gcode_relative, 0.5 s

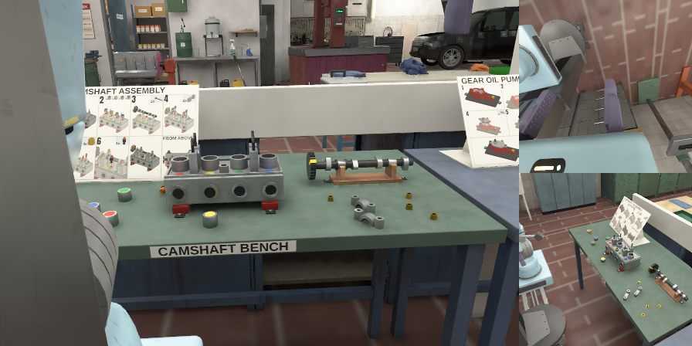R 67 -398 411, 12 -8 -99, -1 -100 8, 72. Base. Camera -208 -170 395, 94 -4 -34, -5 -100 -2

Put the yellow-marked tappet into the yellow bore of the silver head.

G91 G1 X75.6 Y44.6 Z-45.2 A3.9 B-1.7 C9.4 S46.0
M100 (base) 0.0 -0.3 0.0
